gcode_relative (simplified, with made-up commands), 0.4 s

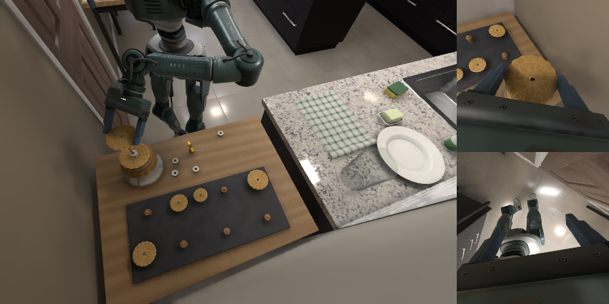R 234 -169 364, 0 0 -100, 0 -100 0, 110. L 551 238 240, 76 9 -65, 12 -99 0, 88. Base. Camera 709 637 758, -45 -17 -88, -47 88 7

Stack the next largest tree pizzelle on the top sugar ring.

T2 G91 G1 X2.8 Y-1.9 Z-13.5 A0.0 B0.0 C0.0 S84.1
